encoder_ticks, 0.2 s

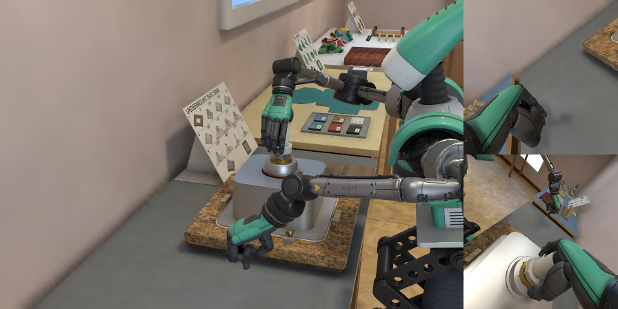R joints 97 42 -67 106 108 -77 -25, 445 -29 1015, 0 0 -100, -1 100 0, 66, tips 15 6 125, 22 87 125, 4 87 125, -12 88 121, -28 90 109. L joints 62 113 -59 130 76 -43 36, 421 415 903, 1 0 -100, -100 -9 -1, 0, tips 22 -44 81, 17 -48 125, 6 -43 75, -10 -40 66, -22 -38 60. Torso joints 190. Base. Camera 168 1330 1513, 28 -89 -36, -95 -30 0
3147,2523,1287,3256,3282,1171,1758,66,15,6,125,22,87,125,4,87,125,-12,88,121,-28,90,109,2750,3338,1374,3523,2912,1556,2458,0,22,-44,81,17,-48,125,6,-43,75,-10,-40,66,-22,-38,60,190,0,0,2048

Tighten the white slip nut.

3141,2428,1300,3110,3394,1016,1444,66,15,6,125,22,87,125,4,87,125,-12,89,122,-28,90,109,2751,3339,1374,3523,2914,1556,2457,0,21,-44,81,17,-48,125,6,-43,74,-10,-40,66,-23,-38,60,189,0,0,2048
